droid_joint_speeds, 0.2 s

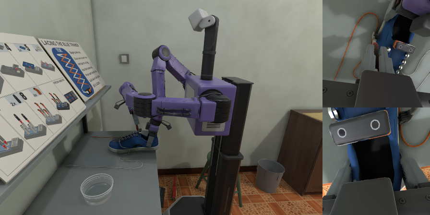R joints 137 -8 38 130 -92 -33 138, 349 -43 43, 29 1 -96, 1 -100 -1, 73. L joints 91 -1 88 74 -37 -114 -56, 426 -97 147, -25 1 -97, -20 98 6, 9. Torso joints 739. Base. Camera 321 885 567, -4 -95 -31, -100 4 2

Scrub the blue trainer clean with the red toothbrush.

[0.00, 0.00, 0.00, 0.00, 0.01, 0.00, 0.00, 0.33, -0.10, -0.02, 0.09, 0.00, 0.16, -0.26, -0.68, 1.00, 0.000, 0.000, 0.000, 0.00]
